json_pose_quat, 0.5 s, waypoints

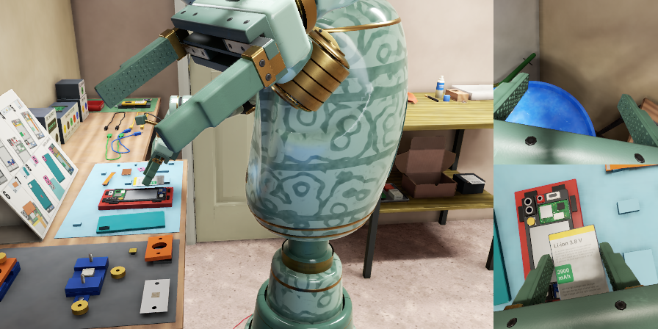R 429 -168 55, 48 11 -87, 20 -98 -1, 58. L 203 610 451, 70 52 -50, 61 -79 2, 110. Base. Camera 113 918 531, 4 -93 -37, -100 -4 1
{"right": {"position": [0.429, -0.168, 0.055], "rotation": [0.029, -0.962, -0.099, -0.252], "gripper": 0.058}, "left": {"position": [0.203, 0.610, 0.451], "rotation": [0.151, -0.818, -0.284, -0.478], "gripper": 0.110}, "base": [0.000, 0.000, 0.000]}

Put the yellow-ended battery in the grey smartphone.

{"right": {"position": [0.442, -0.129, 0.045], "rotation": [0.023, -0.963, -0.081, -0.255], "gripper": 0.048}, "left": {"rotation": [0.151, -0.817, -0.283, -0.478]}}
